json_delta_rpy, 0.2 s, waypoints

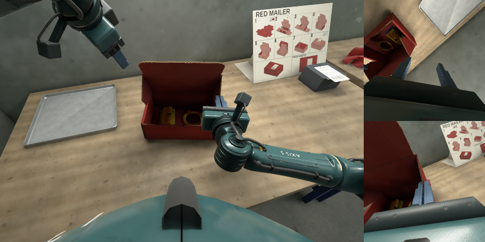R 499 -112 926, 98 -5 -18, -5 -100 -4, 2. L 510 166 1069, 56 -1 -83, 61 69 40, 66. Base. Head 0 48. Camera 108 0 1266, 67 0 -74, 0 -100 0

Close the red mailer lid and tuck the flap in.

{"right": {"position": {"x": 0.9, "y": -0.5, "z": -2.4}, "rotation": {"roll": 0.0, "pitch": 0.7, "yaw": -0.1}, "grip": 0.04}, "left": {"position": {"x": 9.2, "y": -17.0, "z": 13.1}, "rotation": {"roll": 4.9, "pitch": 1.3, "yaw": -7.4}}, "base": {"forward": 0.1, "left": 0.0, "turn_left": 0.0}, "head": {"pan": 0.1, "tilt": -0.1}}
